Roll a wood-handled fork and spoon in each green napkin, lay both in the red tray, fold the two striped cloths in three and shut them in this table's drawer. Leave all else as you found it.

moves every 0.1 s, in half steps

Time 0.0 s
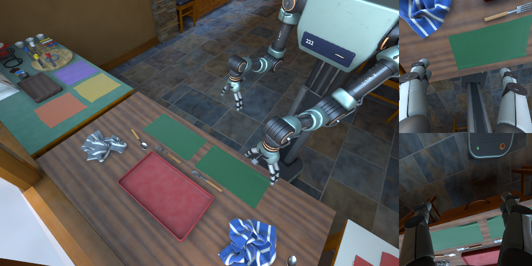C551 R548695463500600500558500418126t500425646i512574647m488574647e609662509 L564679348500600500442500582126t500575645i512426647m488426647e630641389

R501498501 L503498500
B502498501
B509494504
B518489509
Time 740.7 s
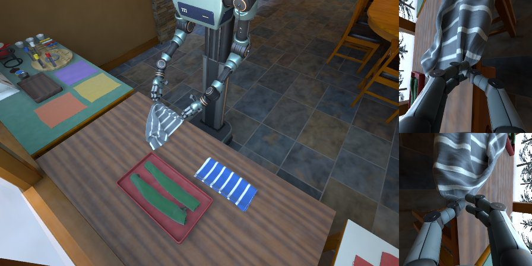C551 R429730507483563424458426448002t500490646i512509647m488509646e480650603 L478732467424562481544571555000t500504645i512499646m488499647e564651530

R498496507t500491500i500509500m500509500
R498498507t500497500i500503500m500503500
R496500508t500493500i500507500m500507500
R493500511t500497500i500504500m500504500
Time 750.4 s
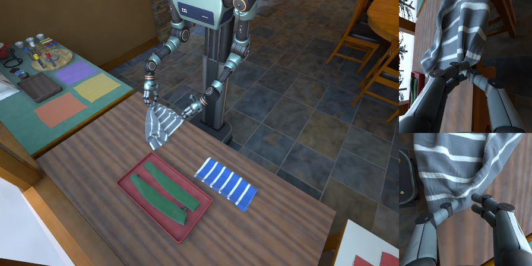C551 R424727494498585447445455430024t500478647i512519647m488519647e472656584 L478732467424562481544571555000t500504645i512499646m488499647e564651529

R507482522492500503500t500501499
R512490529492500503500t500500499i500503500m500503500
R519494534492500503500i500502500m500502500
R524494540491498505500t500498500i500503500m500503500
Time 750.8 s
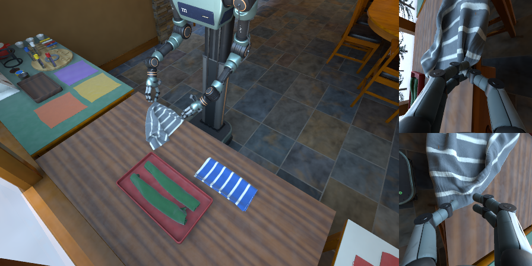C551 R427725500496582443446450432026t500478646i512521647m488521647e475654592 L478732467424562481544571555000t500504645i512499646m488499647e564651530

R528496549491498505500
R525498541
R514498522
hold
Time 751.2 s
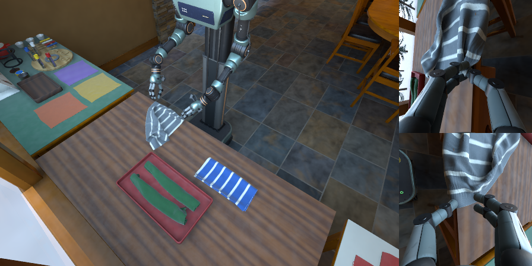C551 R430724506495580440448447433029t500476646i512523647m488523647e479651600 L478731467424562481544571555000t500504645i512499646m488499647e564651529

hold
hold
hold
hold
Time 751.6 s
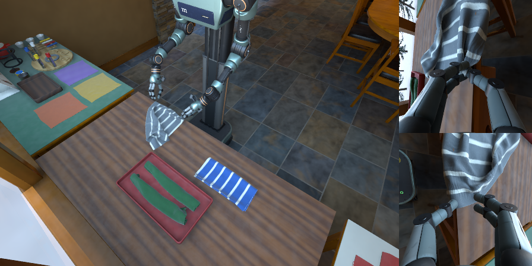C551 R430724506495580440447447433029t500476646i512523647m488523647e479651600 L478732467424562481544571555000t500504645i512499646m488499647e564651530

R500500500
hold
hold
hold
R512512509489500509500t500497500i500502500m500502500
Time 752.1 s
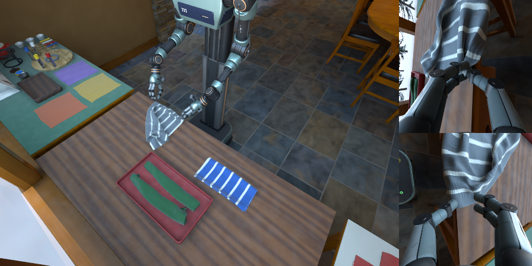C551 R430724506495580440448446434030t500476646i512523647m488523647e479651600 L478732467424562481544571555000t500504645i512499646m488499647e564651530

R524524517480500516500t500496500i500503500m500503500
R527530522475500520500t500495500i500505500m500505500
R518526516475500520500t500497500i500503500m500503500
R509526511483502514500t500496500i500504500m500504500
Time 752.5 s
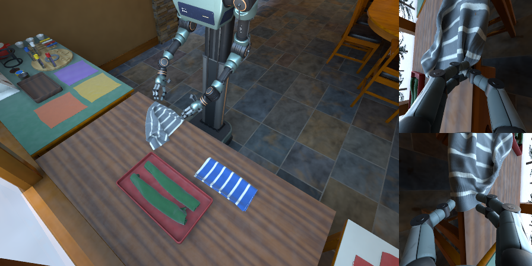C551 R434730509485567427456430444039t500472646i512527647m488527647e484648604 L478731467424562481544571555000t500504645i512499646m488499647e564651530

R501524504492502509500
R499522498495500504500t500497500i500503500m500503500
R499520498495498504500t500497500i500503500m500503500
R499518498495500504500t500497500i500503500m500503500
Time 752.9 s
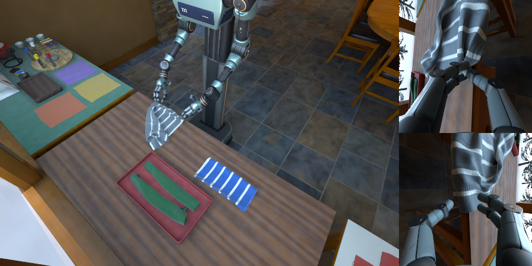C551 R434735509483563425458426447046t500468646i512531647m488531647e483649603 L478732467424562481544571555000t500504645i512499646m488499647e564651530

R499516498495500504500t500497500i500503500m500503500
R500512497495500504500t500497500i500503500m500503500
R498508497495500504500
R495504494
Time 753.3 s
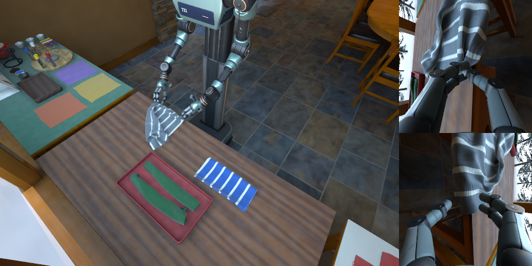C551 R434737509481560423460423450051t500465646i512533647m488533647e482650601 L478732467424562481544571555000t500504645i512499646m488499647e564651530

R491502489
R486500483
R484500480
R489500486
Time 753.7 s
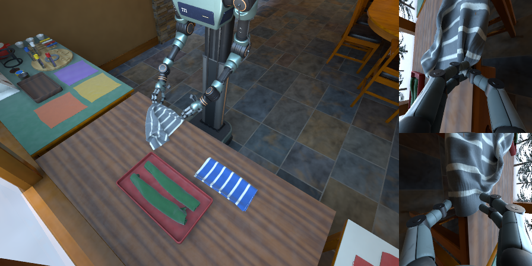C551 R431738505481560423460423450052t500465646i512534647m488534647e480651599 L478732467424562481544571555000t500504645i512499646m488499647e564651530

hold
hold
hold
hold
R509490511503500500500t500501500i500499500m500499500
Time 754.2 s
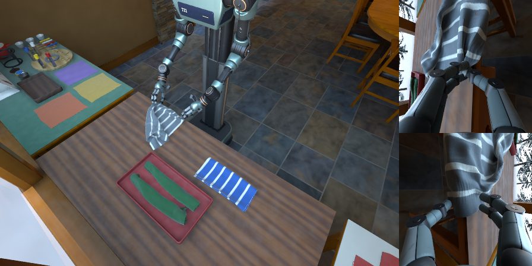C551 R431738505481560423460423450052t500465646i512534647m488534647e479651598 L478732467424562481544571555000t500504645i512499646m488499647e564651530

R519480521505500496500t500505499i500496499m500496499
R522476521506500495500t500504500i500496500
R517476515506500495500t500504499i500496499m500496499
R511476507506500495500t500511498i500491499m500491499
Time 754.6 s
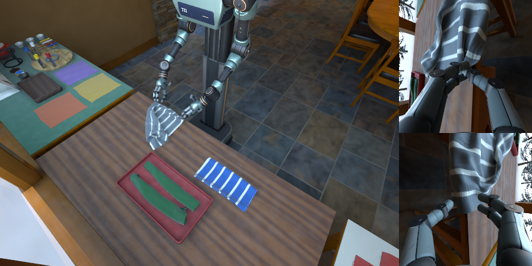C551 R434733508483564425458426447044t500469645i512530647m488530646e484649602 L478732467424562481544571555000t500504645i512499646m488499647e564651529

R506476501508500494500t500505500i500495500m500496500
R499474488514500489500t500503501i500496501m500496501
R494472479522500486500t500502501i500496501m500497501
R485474471528502483500t500504500i500495500m500496500
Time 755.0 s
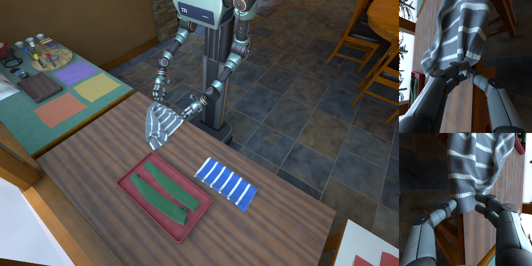C551 R434729507488572432453435440033t500475645i512524647m488525647e485649602 L478732467424562481544571555000t500504645i512499646m488499647e564651529

R481478466531504481500t500505500i500494500m500495500
R478490466528504483500t500505500m500495500 L498498497
R481502469519502488500t500503499i500497499m500497499 L495496494
R484514477513500490500t500501500i500498500m500498500 L493494491
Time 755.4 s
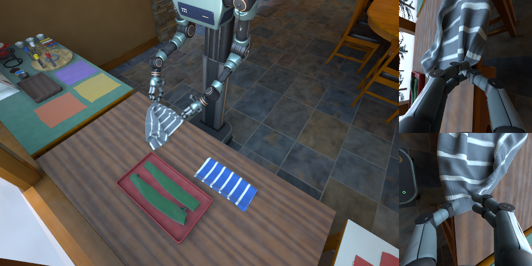C551 R431727500495584446445452431022t500480645i512519647m488520646e481653591 L478731466424562481544571555000t500504645i512499646m488499647e564652529

R488518481511500491500t500504499i500496499m500497499 L491492489
R491516489508500494500t500510497i500491498m500492498 L491492489
R498512497t500500501i500499500m500499500 L493492491
R501512502t500505499i500495499m500495499 L493494491
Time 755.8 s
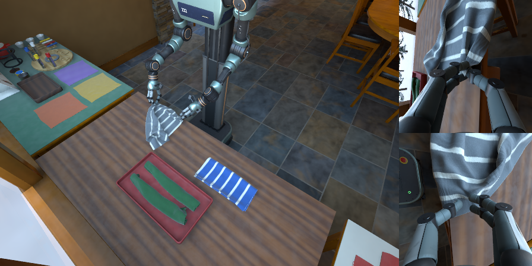C551 R429730498499587451443459429011t500486643i512513645m488515645e476655586 L476730464424562481544571555000t500504645i512499646m488499647e563652528

R501510502t500496502i500504501m500502501 L494496492
R500508500m500502501 L494496492
R500504500 L494496492
Rt500497501 L491496489
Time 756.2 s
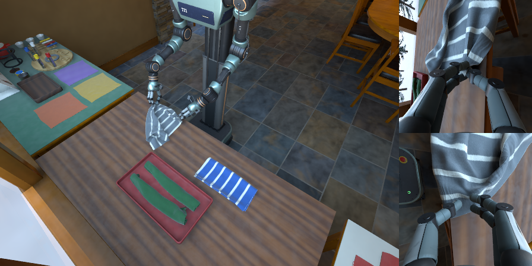C551 R429732498499587451443459429015t500485645i512516646m488516646e476655586 L474729462424562481544571555000t500504645i512499646m488499647e562653526

R500502500 L491496489502500499500
R499502498t500496501 L491496489503500498500
R498502497 L491496489503500498500
R496504495t500495501 L490498487503500498500
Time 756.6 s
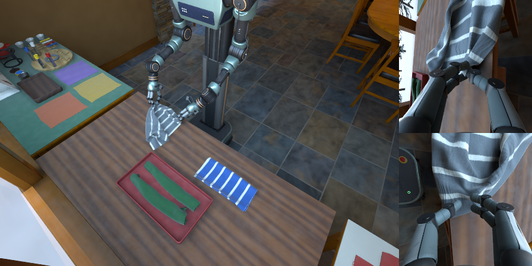C551 R428732498499587451443459429016t500484645i512517646m488517646e475655585 L473729460425564482545569557000t500504645i512499646m488499647e560654524

R493504495 L490498487503500498500
R493504495t500495502 L490498487
R492504493 L490498487503500498500
R491504492t500498501i500499500m500499500 L489498489
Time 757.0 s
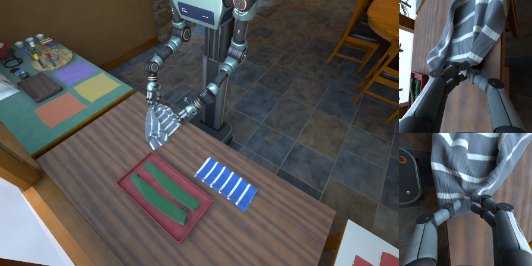C551 R427732497499587451443459429017t500483644i512517646m488517646e474655584 L471729457426565483546568558000t500504645i512499646m488499647e558655522

R491504492t500503499i500497499m500497499 L490498487503500498500
R490504490t500506498i500495498m500495498 L489496486
R490504490 L488496484503500498500
R488500491t500501500i500498500m500498500 L489498486
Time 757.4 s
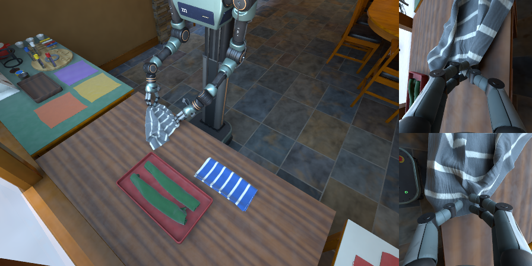C551 R425733494499587451443459428009t500487643i512513645m488513645e472656583 L468728454427567484547565559000t500504645i512499646m488499646e556655519

R488498491t500497501i500501501m500501501 L489498486503500498500
R492498493t500497502m500501501 L494498492
L498498497
Rt500495502i500504501m500504501
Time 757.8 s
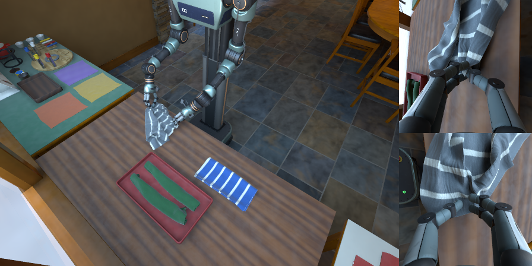C551 R423732493499587451443459429010t500486644i512513646m488513646e470656581 L466728452428568485548564560000t500504645i512499646m488499646e555656517

R501500502t500494502
Rt500493502
R501500502
R502492503t500493502
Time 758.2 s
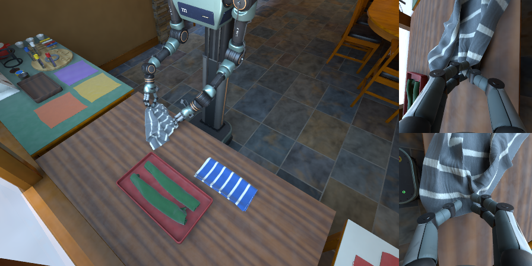C551 R423732493499587451443459429015t500484644i512517646m488517646e470656581 L466728452428568485548564560000t500504645i512499646m488499646e555656517

R504482505497500500500t500492503i500501500m500501500
R504476505494498502500
R502476506t500499500i500501500
R502480506495500504500t500503499
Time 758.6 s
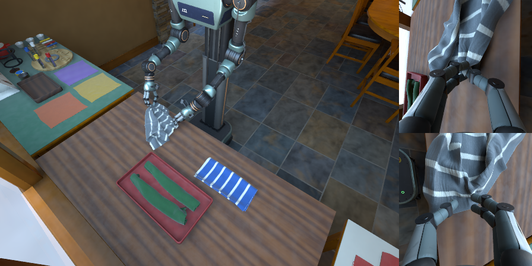C551 R423729493498586449444457429023t500477647i512517646m488517646e472656584 L466728452428568485548564560000t500504645i512499646m488499646e555656517

R505484506494500502500t500502499i500502500m500502500
R511488514492500503500t500501499
R519492524491498505500t500499499i500503500m500503500
R527494535489498506500t500498500
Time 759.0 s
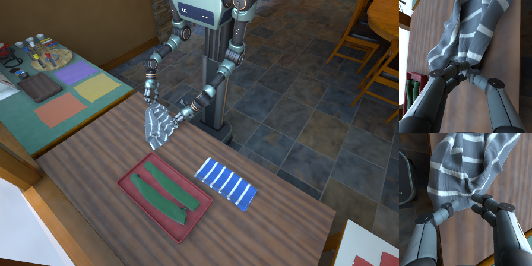C551 R425726496496583445446452431023t500479646i512519646m488519646e475655588 L466728452428568485548564560000t500504645i512499646m488499646e555656517

R536494543489500506500t500498500i500503500m500503500
R537496544489500506500t500497500i500503500m500503500
R534498540489500506500
R526506533487498510500t500496500i500504500m500504500
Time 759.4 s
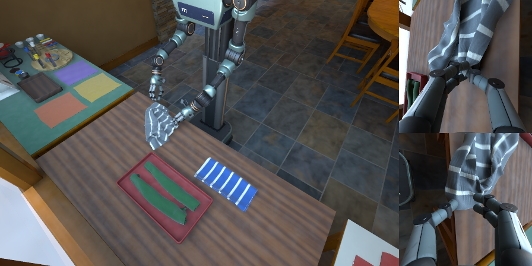C551 R432725504493579439448445435029t500476645i512523647m488523647e482651598 L467728452428568485548564560000t500504645i512499646m488499646e555656517

R521514527483500514500t500498500i500502500m500503500
R518524519480500516500t500495500i500505500m500505500
R513528513478500517500t500498500i500502500m500502500
R506526508484500512500t500496500i500504500m500504500
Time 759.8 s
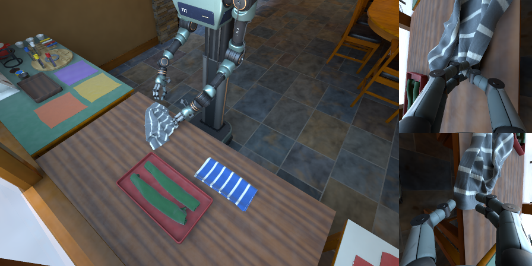C551 R435729508486569429455431443037t500472646i512527647m488527647e486648603 L466728452428568485548564560000t500504645i512499646m488499646e555656517

R501524504492500506500m500502500
R497522500497500502500t500496500i500504500m500504500
R498520497497498502500t500498500m500502500
R498518497496498501500t500497500i500504500m500504500
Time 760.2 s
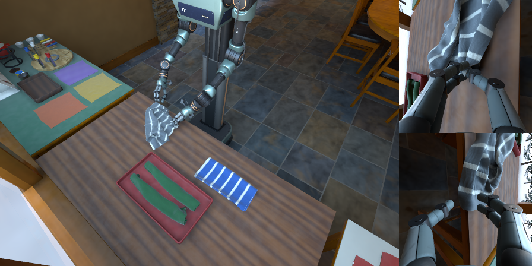C551 R435734508484565426457427446044t500469646i512530647m488530647e484649602 L466728452428568485548564560000t500504645i512499646m488499646e555656517

R499516498496498501500i500502500m500502500
R498514497t500497500i500503500m500504500
R496510495497500502500
R495506494t500498500m500502500
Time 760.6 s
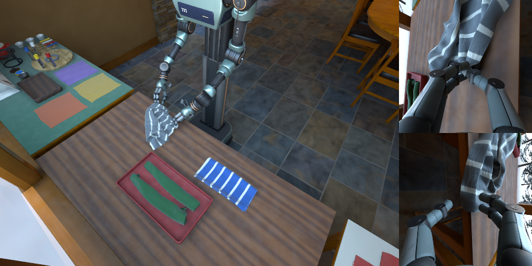C551 R434737507484563424458426448050t500466646i512533647m488533647e482650600 L466728452428568485548564560000t500504645i512499646m488499646e555656517

R495502494
R493500491
R491498489
R494498492
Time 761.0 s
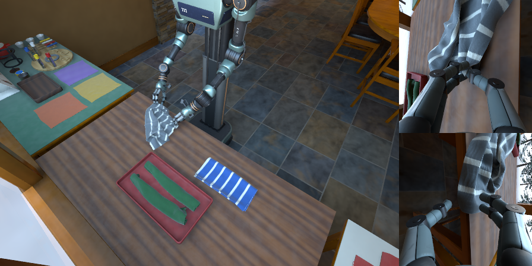C551 R433737505483562424459425448051t500465645i512533647m488534647e480651599 L466728452428568485548564560000t500504645i512499646m488499646e555656517

hold
R500500500
hold
hold
R506500498494500505500
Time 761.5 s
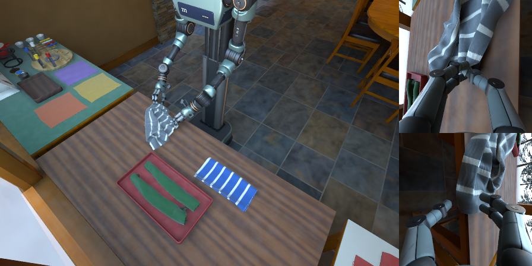C551 R432737505483562423459425448051t500465645i512533647m488534647e480651598 L466728452428568485548564560000t500504645i512499646m488499646e555656517

R510500497487498510500
R513502497481498512500
R510502497480498513500
R506502498483500514500t500501500i500499500m500499500
